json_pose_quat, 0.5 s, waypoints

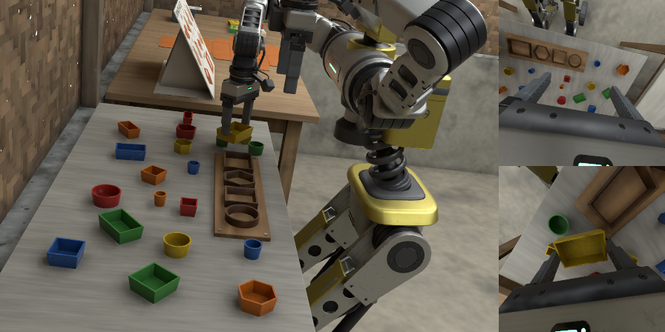R 292 -164 71, 0 0 -100, 56 83 0, 85. L 247 237 319, 0 0 -100, 0 100 0, 110. Base. Camera 399 1233 581, -10 -91 -40, -99 5 14
{"right": {"position": [0.292, -0.164, 0.071], "rotation": [0.001, 0.293, 0.956, -0.002], "gripper": 0.085}, "left": {"position": [0.247, 0.237, 0.319], "rotation": [0.001, -0.001, 1.000, 0.000], "gripper": 0.110}, "base": [0.000, 0.000, 0.000]}

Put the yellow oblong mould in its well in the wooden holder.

{"right": {"position": [0.287, -0.084, 0.070], "rotation": [0.004, 0.104, 0.995, 0.000], "gripper": 0.081}}
